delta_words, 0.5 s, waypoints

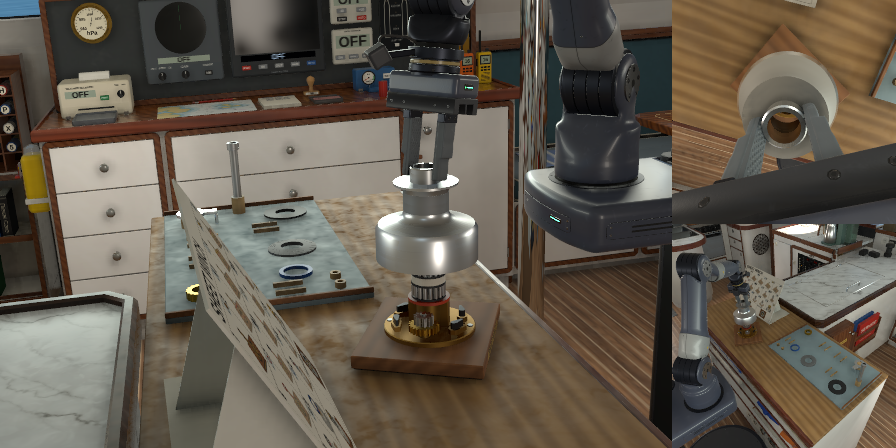R 99 265 1050, -13 98 -12, -69 0 72, 39. Base. Camera 1368, -2 30 95, 100 6 0

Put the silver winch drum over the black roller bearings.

R down 51 away 1 cw 1 close 37 B500500500
